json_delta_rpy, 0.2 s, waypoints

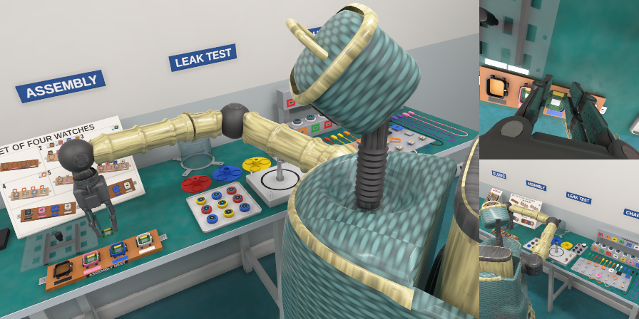R 738 145 859, -1 -1 -100, -50 -87 2, 33. Base. Camera -88 483 1459, 57 -67 -49, -79 -60 -11

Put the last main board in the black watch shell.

{"arm": {"position": {"x": 19.5, "y": 61.3, "z": -10.2}, "rotation": {"roll": 0.2, "pitch": -0.7, "yaw": 0.5}, "grip": 0.26}}
